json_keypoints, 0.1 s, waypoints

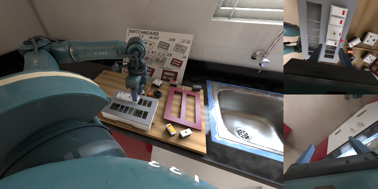R 390 -546 301, 0 0 -100, 0 100 0, 110. L 329 354 109, 0 0 -100, 90 43 0, 52. Base. Head 47 43. Camera 85 61 469, 49 54 -69, 74 -68 0
{"right": {"points": [389.4, -545.7, 421.2, 389.6, -610.7, 301.3, 389.4, -480.7, 301.2]}, "left": {"points": [328.2, 354.0, 228.9, 361.1, 369.3, 109.0, 296.2, 338.5, 108.8]}, "base": [0.0, 0.0, 0.000], "head": [0.828, 0.757]}

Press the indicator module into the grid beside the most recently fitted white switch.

{"right": {"points": [389.7, -545.6, 420.1, 389.8, -610.6, 300.2, 389.6, -480.6, 300.1]}, "left": {"points": [336.7, 300.0, 242.1, 373.3, 309.4, 122.2, 301.0, 290.0, 122.0]}, "base": [0.4, 0.1, 0.000], "head": [0.825, 0.756]}
